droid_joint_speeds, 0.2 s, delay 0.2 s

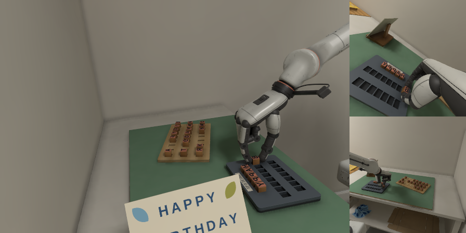R joints 23 -15 138 26 24 -46, 500 -113 51, 7 2 -100, 99 -15 6, 9, tips 21 45 176, 22 87 178, 10 64 89, -14 60 80, -31 59 72. Torso joints 410. Base. Camera 890 456 431, -25 -91 -34, -95 30 -9

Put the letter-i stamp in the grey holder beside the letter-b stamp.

[0.04, -0.05, -0.11, -0.24, 0.16, 0.17, 0.82, 0.000, 0.007, 0.000, 0.000, 0.000, 0.000, 0.000, -0.027, 0.025, 0.000, -0.007, 0.030, 0.003, -0.004, 0.018, 0.000, 0.000, 0.000, 0.00]
